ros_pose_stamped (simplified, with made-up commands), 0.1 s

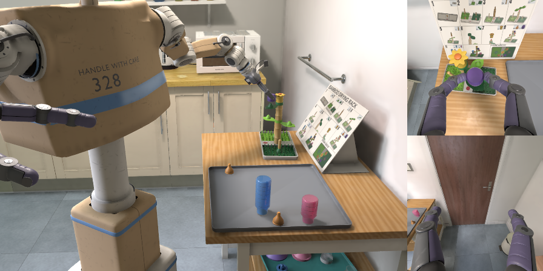R 366 -416 559, 87 40 -29, 42 -91 1, 126, tips 0 -74 146, 0 74 147. L 180 816 265, 57 36 -74, 53 -84 0, 29, tips 0 23 146, 0 -23 146. Base. Camera 682 -650 713, -46 80 -38, 87 49 -2
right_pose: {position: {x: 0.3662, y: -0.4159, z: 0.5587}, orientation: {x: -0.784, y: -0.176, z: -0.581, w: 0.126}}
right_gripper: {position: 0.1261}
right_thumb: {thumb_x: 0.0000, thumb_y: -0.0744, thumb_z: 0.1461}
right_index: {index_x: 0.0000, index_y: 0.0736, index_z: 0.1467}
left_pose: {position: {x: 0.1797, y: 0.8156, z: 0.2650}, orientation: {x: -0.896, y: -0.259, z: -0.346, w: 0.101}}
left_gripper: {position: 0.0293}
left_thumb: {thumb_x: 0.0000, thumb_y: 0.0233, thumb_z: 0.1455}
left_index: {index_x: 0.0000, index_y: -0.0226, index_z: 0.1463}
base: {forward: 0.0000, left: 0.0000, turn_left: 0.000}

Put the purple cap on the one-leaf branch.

right_pose: {position: {x: 0.3662, y: -0.4160, z: 0.5587}, orientation: {x: -0.785, y: -0.176, z: -0.581, w: 0.126}}
left_pose: {position: {x: 0.1796, y: 0.8155, z: 0.2624}, orientation: {x: -0.896, y: -0.260, z: -0.346, w: 0.101}}
left_gripper: {position: 0.0144}
left_thumb: {thumb_x: 0.0000, thumb_y: 0.0156, thumb_z: 0.1435}
left_index: {index_x: 0.0000, index_y: -0.0096, index_z: 0.1424}
base: {forward: 0.0000, left: -0.0001, turn_left: 0.000}
